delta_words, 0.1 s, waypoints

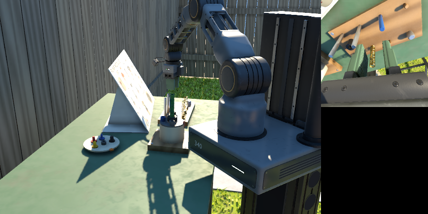R 54 425 1463, 0 100 0, 46 0 89, 30. Base. Camera 561, 0 34 94, 100 0 0

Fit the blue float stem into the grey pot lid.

R down 11 away 20 tipaway 0 B500500500
